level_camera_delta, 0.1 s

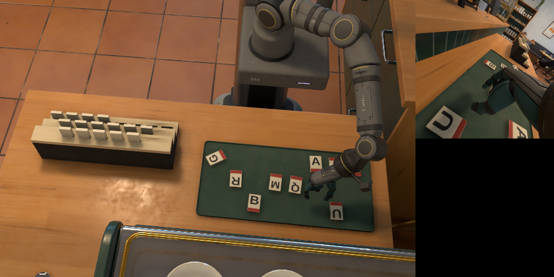R 297 1286 570, -3 96 -28, -100 0 8, 24, tips 13 14 104, 13 65 105, 6 36 62. Base. Camera 1334, -1 86 51, 100 1 0

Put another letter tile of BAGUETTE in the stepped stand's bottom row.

R500500500500500500499t500500500i500500500m500500499 B500542501
